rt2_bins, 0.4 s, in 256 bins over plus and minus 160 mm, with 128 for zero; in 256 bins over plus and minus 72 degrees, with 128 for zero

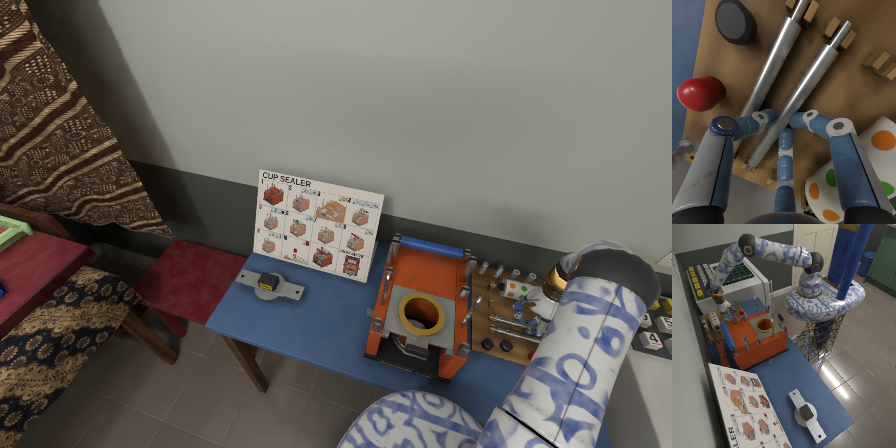R 552 -238 782, -10 0 -99, 99 1 -10, 15, tips 0 -18 146, 12 9 144, -10 9 144. Base. Camera 16 176 1605, 66 21 -72, 31 -95 0

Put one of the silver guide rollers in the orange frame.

0 127 129 175 128 128 128 254 128 128 128 128 128 128 127 129 129 128 128 128
